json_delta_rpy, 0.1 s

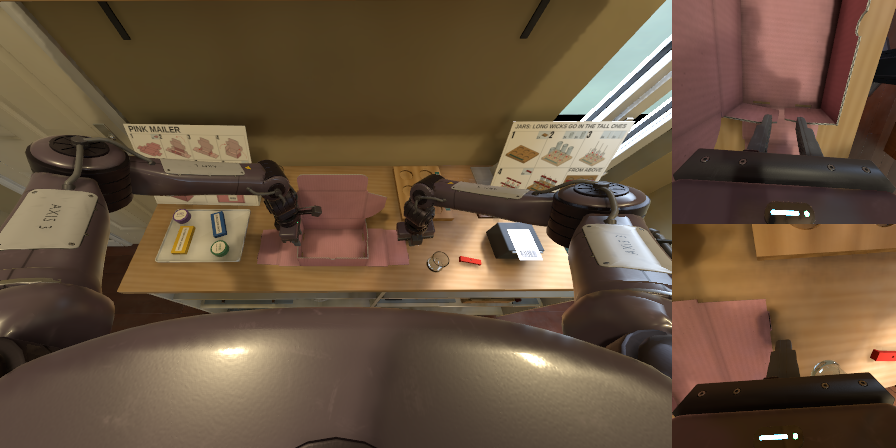R 460 -273 27, 0 -19 -98, 0 -98 19, 0. L 454 130 79, -2 -7 -100, -100 0 2, 32. Base. Head 0 60. Camera 119 -1 762, 49 0 -87, 0 -100 0

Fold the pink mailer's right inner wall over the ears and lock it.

{"right": {"position": {"x": -0.3, "y": 1.4, "z": -5.2}, "grip": 0.01}, "left": {"position": {"x": -0.1, "y": 0.2, "z": 0.7}, "rotation": {"roll": 0.0, "pitch": 0.5, "yaw": 0.0}, "grip": 0.31}}
